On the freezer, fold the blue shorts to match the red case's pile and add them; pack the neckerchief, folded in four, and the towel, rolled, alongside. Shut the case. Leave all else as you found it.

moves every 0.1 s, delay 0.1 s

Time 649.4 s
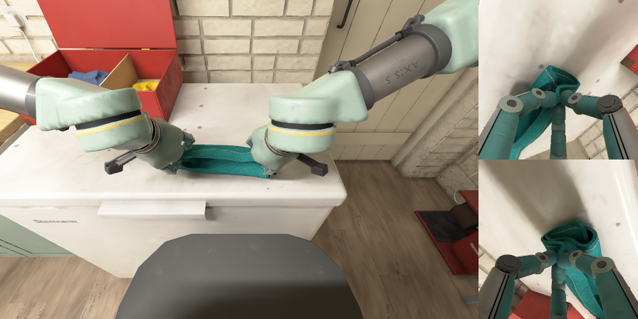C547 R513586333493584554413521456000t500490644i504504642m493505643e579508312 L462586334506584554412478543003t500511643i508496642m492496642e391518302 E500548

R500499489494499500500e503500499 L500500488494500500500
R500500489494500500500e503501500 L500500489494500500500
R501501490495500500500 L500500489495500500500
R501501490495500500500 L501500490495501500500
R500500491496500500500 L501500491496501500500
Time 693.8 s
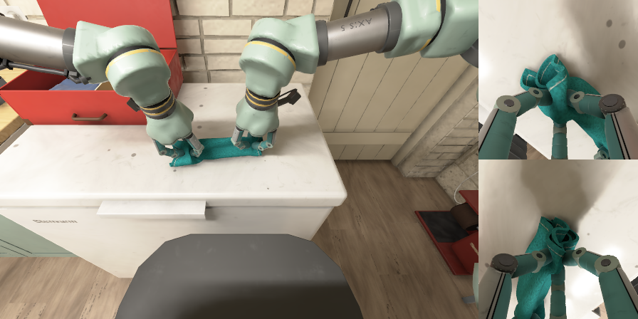C547 R505586343493597524500525403008t500486645i509506643m490505643e576513315 L465587338507597525499475597013t500514644i510493643m484494645e396512303 E500548

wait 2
Rt500519489i480488485m522487484 Lt500482490i479513484m528513481
Rt500509495i491494494m511494493 Lt500492496i489507493m517507491
Rt500497501i505502502m497502502 Lt500504501i503499501m502499499
Rt500493502i510505504m491505504 Lt500508502i508496503m497496501
Rt500493502i511506504m490506504 Lt500508502i509496503m498495501
Rt500495501i509505503m491505502 Li507497503m499496501
Rt500498500i504502501m496502500 Lt500503502i505498502m500497501
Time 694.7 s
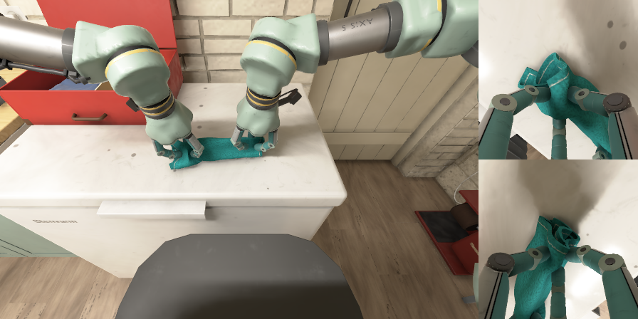C547 R505586343493597524500524403024t500479647i517510646m483510646e577513315 L465587338507597525499475597027t500521646i517490646m481490646e396512303 E500548

Rt500501500i500499500m500500499 Lt500500501i501500500m500499500
R500499499t500500499i499500500m501500500 Li499500499
Lt500499499m500501500
Rt500498500i501501500m499501500 Lt500501499i500499500m498500500
hold
Li501500500
Rm499500500
Rt500498500i502501500m498501500 Lt500501500i502499500m499500500
R500498499
Rt500497500i503501500m497502500 L500498499t500503500i503498500m497499500
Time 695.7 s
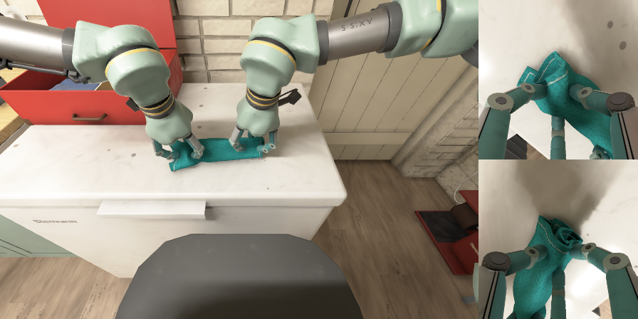C547 R505586343493597524500524403034t500475647i521513647m479513646e576513315 L465587338507597525499475597034t500525647i522487647m478487647e396512303 E500548

R501497499 L500497499
Rm498501500
Rt500499500
Rt500497500i502501500m498501500 Lt500502500i502499500m498498500
R500498499 L501498499
Rt500496500i504502500m497502500 Lt500504500i503498500m497498500
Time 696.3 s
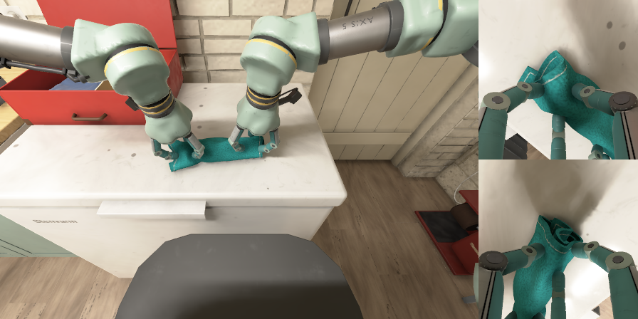C547 R505586343493597524500524403040t500472647i524514647m476514646e577513315 L465586338507597525499475597040t500528647i525486647m475486647e396511302 E500548

R500497499m497501500 L501497499
hold
hold
hold
hold
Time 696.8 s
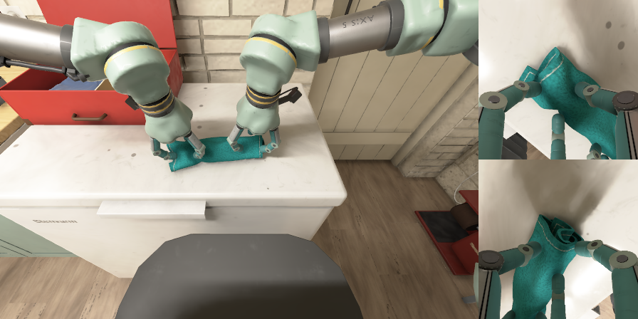C547 R505585343493597524500524403048t500468647i528516647m472516647e576513315 L465586338507597525499475597048t500532647i527484647m473484647e396511302 E500548

hold
R501494499499501500500 L500492498498501501500t500502500i502499500m498499500
R502489499497501501500t500499500i501501500m499501500 L499485498496504502500t500503500i503498500m497498500
R504483498496502502500 L499479498495507503500t500505500i505497500m495497500
R506480498494503502500 L500478498494510503500t500503500i503499500m497498500
R508479497494505503500 L501481499495513503500t500504500i504498500m496498500
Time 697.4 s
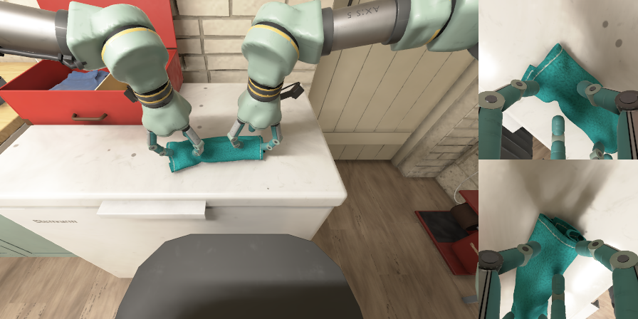C547 R506582343492597521498521402050t500467647i529516647m472517647e577512314 L465582338506598520504479598056t500536647i531482647m469482647e397509302 E500548

R510481497494506503500e510493493 L502485499497515503500t500503500
R513484495495508504500 L503489500498516503500t500504500i503498500m497498500
R516485494495508504500 L504490500499517503500t500503500
R518487492496509504500 L505491501499517503500t500503500i503498500m497498500
R520488492496509504500 L505492501499518502500t500503500m497498500
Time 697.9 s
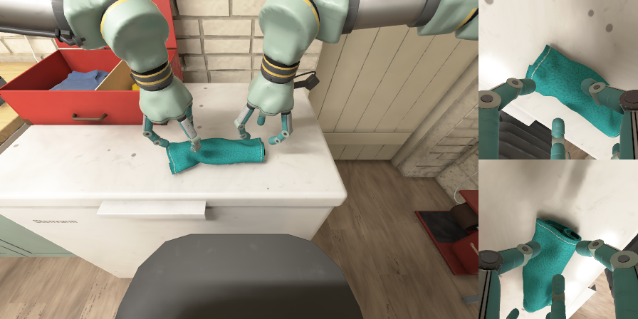C547 R510575342489598514488513402050t500467647i529517647m471517647e582509311 L465576338506599515526484595064t500541647i535480647m465480647e399506301 E500548

R521489491496509503500 L506493501498518502500t500503500i503498500m496498500
R523490491495509503500 L506494501498517502500t500503500i503498500
R523491490495509504500 L507495502498517503500t500503500i503498500m497498500
R524492490495509504500 L507495502499517502500t500503500i503498500m497498500
R524493490496509504500 L508495502499518502500t500503500i503498500
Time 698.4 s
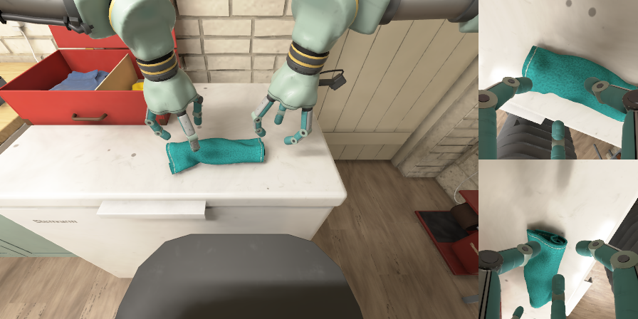C547 R519571338485598510474506403050t500467647i529517647m471517647e592509307 L468574339505599511549488586074t500545647i539478647m461478647e401505302 E500548

R524493489496509503500 L508495502499518502500t500504500i503498500m497498500
R524493489496508503500 L508496501499518503500i503498500
R524494489496507502500 L508497501498517503500t500504500i503498500m497498500
R524494489496506502500 L507498501498517502500i503499500m497499500
R524495488496506501500 L507498501499517502500t500504500i504498500m496498500
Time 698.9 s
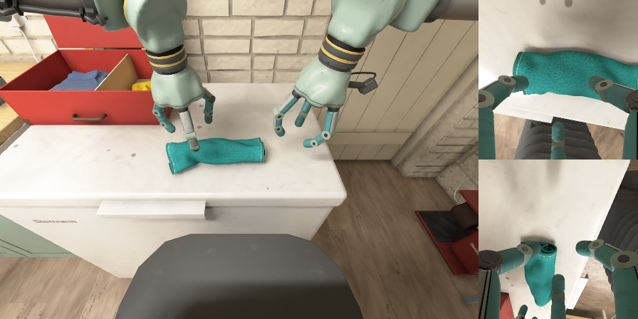C547 R529569334482598506463499407050t500467647i529517647m471517647e602511301 L471573340504600507570492571083t500550647i543475647m458475647e405504304 E500548

R525495488496506501500 L506498501499517502500
R525496487496507501500 L506498501499517502500t500503500i503498500m497498500
R525496487496506501500 L506499500499518501500
R523496488496506501500 L507499500499518501500t500503500i503499500m497498500
R520497489497505501500 L506499500500518501500
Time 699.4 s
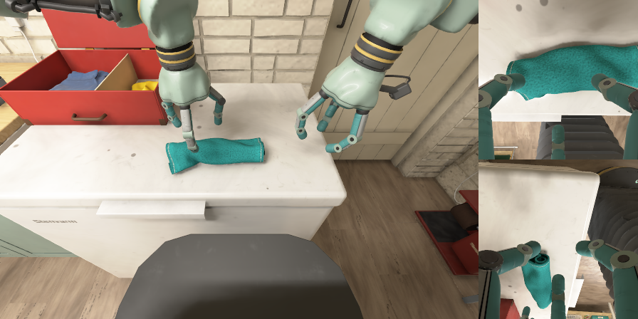C547 R539568330480598502455493411050t500467647i529517647m471517647e611513294 L473573340503600505585495552091t500554647i546473647m454473647e409504306 E500548

R515498491497504501500 L506499501500517501500t500503500i503498500m497498500
R509499494 L506499500500517501500
L506499500499518501500t500503500i503498500m497499500
L506499500499518501500
L505499500499518501500t500503500i503499500m497499500
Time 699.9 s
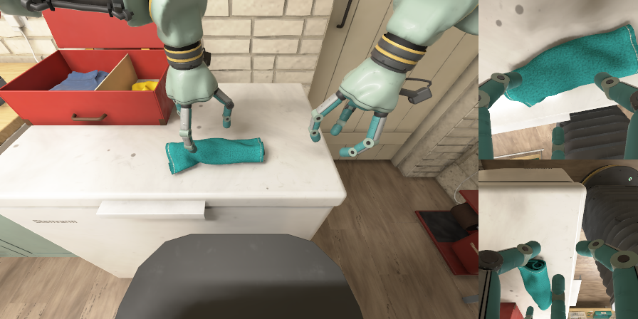C547 R544567327479598500452489413050t500467647i529517647m471517647e616515290 L476573341503600503596497528100t500558647i550471647m450471647e412504307 E500548

L506499500500517501500i502499499m498499499
L506499500500517501500t500503500i503498499m497498499
L506499500500517501500
L506499500500518501500t500503500i503498500m497498500
L506499500500518501500e510498503
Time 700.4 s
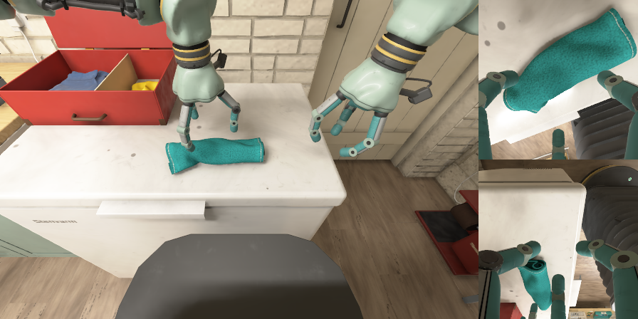C547 R544567327479598500452489413050t500467647i529517647m471517647e616515290 L479573341502600502600498504107t500561647i553469646m447469646e415504309 E500548

L506499500499518501500t500503500i502499500
L506499500499517501500m498499500
L506499499499517501500t500503500i502499500m498498500
L506500499500517500500i502499500
L505500499500516500500t500502500i502499500m498499500
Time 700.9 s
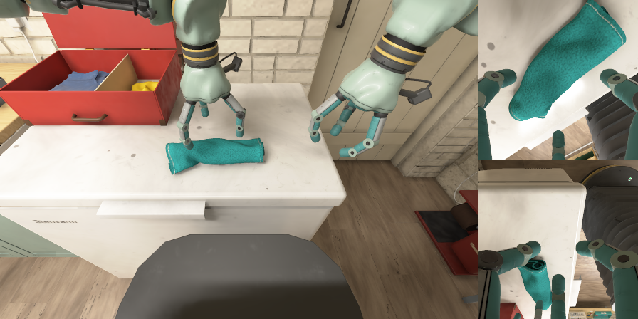C547 R544568327479598500452489413050t500467647i529517647m471517647e616515290 L482573342500600500598500479114t500565647i556468647m444467647e419504310 E500548

L504499500500513500500
L503499500500510501500
L502499499
L501499499500503500500
hold
